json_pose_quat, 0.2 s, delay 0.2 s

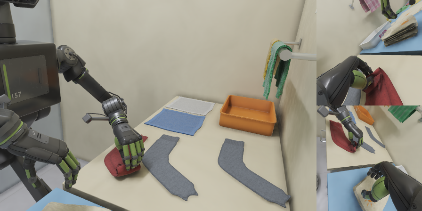R 424 -213 944, 1 0 -100, 70 71 1, 48, tips 15 15 124, 21 78 126, 4 78 125, -13 79 121, -27 81 109. L 478 29 855, 31 -22 -93, -76 53 -38, 1, tips 16 -41 123, 21 -58 125, 4 -57 125, -13 -52 122, -28 -54 109. Base. Camera 800 -518 1293, -36 87 -34, 91 40 5
{"right": {"position": [0.424, -0.213, 0.944], "rotation": [0.003, 0.380, 0.925, 0.004], "gripper": 0.048, "thumb": [0.015, 0.015, 0.124], "index": [0.021, 0.078, 0.126], "middle": [0.004, 0.078, 0.125], "ring": [-0.013, 0.079, 0.121], "little": [-0.027, 0.081, 0.109]}, "left": {"position": [0.478, 0.029, 0.855], "rotation": [0.091, -0.451, 0.871, -0.171], "gripper": 0.001, "thumb": [0.016, -0.041, 0.123], "index": [0.021, -0.058, 0.125], "middle": [0.004, -0.057, 0.125], "ring": [-0.013, -0.052, 0.122], "little": [-0.028, -0.054, 0.109]}, "base": [0.000, 0.000, 0.000]}

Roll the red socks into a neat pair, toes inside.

{"right": {"index": [0.021, 0.078, 0.125], "middle": [0.004, 0.079, 0.125], "little": [-0.028, 0.081, 0.109]}, "left": {"position": [0.464, 0.040, 0.872], "rotation": [0.129, -0.442, 0.852, -0.249], "gripper": 0.000, "thumb": [0.017, -0.052, 0.119], "index": [0.021, -0.048, 0.122], "middle": [0.004, -0.053, 0.124], "little": [-0.028, -0.053, 0.109]}}
